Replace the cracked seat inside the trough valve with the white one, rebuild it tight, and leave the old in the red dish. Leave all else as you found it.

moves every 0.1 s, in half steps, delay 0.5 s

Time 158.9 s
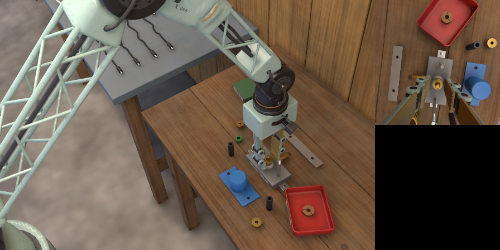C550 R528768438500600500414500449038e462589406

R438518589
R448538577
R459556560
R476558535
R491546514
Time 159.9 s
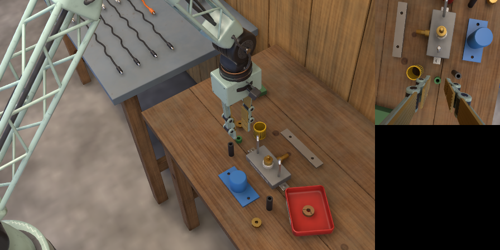C550 R507769467500600499414499449038e452590426

R500538500
R500546500
R500534500
R500516500
R500506500
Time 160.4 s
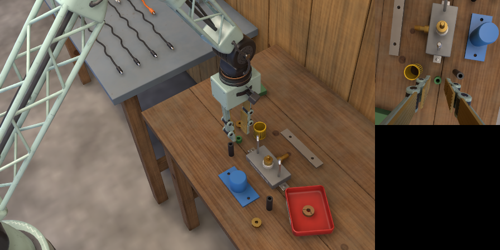C550 R507771467500600500414500449038e453591426

hold
hold
R500504500500500500490
R500504500500500500490
R500504500500500500490
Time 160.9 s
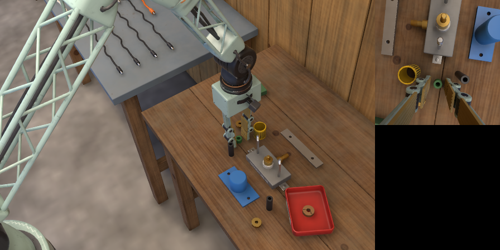C550 R507779467500600500414500449038e456596428

R500502500500500500480
R500502500
hold
hold
hold
hold
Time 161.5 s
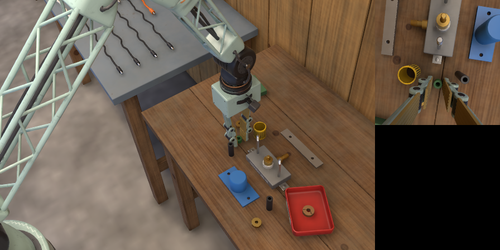C550 R507779467500600500414500449028e456596428

hold
R500492500500500500490
R500474500
R500446500
R500420500
R502406496
R506408490
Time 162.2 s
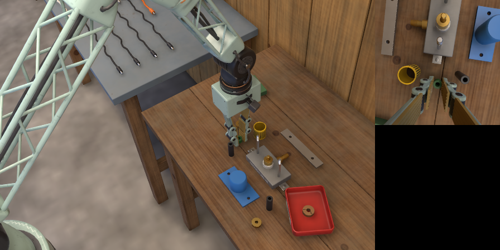C550 R507779467500600500414500449021e456596428

R519422473
R536440448
R551458428
R558474417
R560488415
